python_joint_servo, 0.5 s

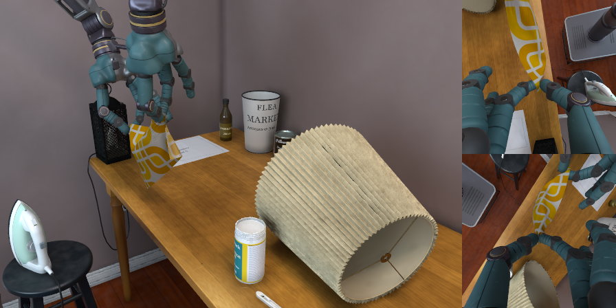R joints -26 43 6 105 -28 29 15, 633 196 363, 16 24 -96, 77 58 28, 0, tips 0 -15 231, 37 125 232, 0 12 233, -37 125 232. L joints 42 38 13 95 -1 49 -43, 622 429 261, 5 -44 -89, -98 15 -13, 0, tips 0 16 233, 37 -125 232, 0 -10 236, -37 -125 232. Torso joints 233. Camera 218 -771 662, 52 77 -38, 83 -56 0
right.servo_j([-0.450, 0.743, 0.101, 1.840, -0.494, 0.515, 0.259])
right.gripper.move(0.000)
right.move_thumb(0.000, -0.015, 0.231)
right.move_index(0.037, 0.125, 0.232)
right.move_middle(0.000, 0.012, 0.233)
right.move_ring(-0.037, 0.125, 0.232)
left.servo_j([0.739, 0.656, 0.221, 1.653, -0.016, 0.855, -0.744])
left.gripper.move(0.000)
left.move_thumb(0.000, 0.016, 0.233)
left.move_index(0.037, -0.125, 0.232)
left.move_middle(0.000, -0.010, 0.236)
left.move_ring(-0.037, -0.125, 0.232)
torso.move(0.233)

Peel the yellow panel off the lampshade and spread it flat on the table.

right.servo_j([-0.758, 0.860, -0.202, 1.857, -0.487, 0.380, 0.748])
right.move_thumb(0.000, 0.008, 0.220)
right.move_middle(0.000, -0.023, 0.214)
left.servo_j([0.683, 0.543, 0.148, 1.796, -0.079, 0.615, -0.643])
left.move_thumb(0.000, -0.013, 0.218)
left.move_middle(0.000, 0.032, 0.211)
left.move_ring(-0.037, -0.124, 0.232)
